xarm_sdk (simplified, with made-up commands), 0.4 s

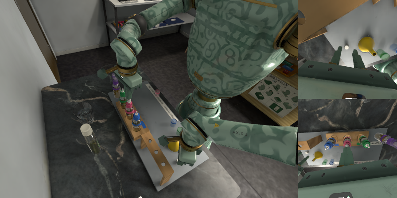R 504 -16 176, 2 1 -100, 19 -98 0, 0. L 411 254 56, 0 0 -100, -63 -78 0, 34. Base. Camera 645 370 607, -35 -57 -74, -88 47 6
right.set_servo_cartesian([503.9, -15.8, 175.5, -179.7, -1.0, 10.9])
right.set_gripper_position(0)
left.set_servo_cartesian([410.8, 253.6, 55.9, -179.8, -0.1, -39.1])
left.set_gripper_position(262)
base.move(0.0, 0.0, 0.0)

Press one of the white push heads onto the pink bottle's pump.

right.set_servo_cartesian([504.1, -16.4, 168.6, -180.0, -0.1, 10.8])
left.set_servo_cartesian([413.8, 254.0, 54.6, -180.0, 0.1, -39.1])
base.move(0.0, 0.1, 0.0)
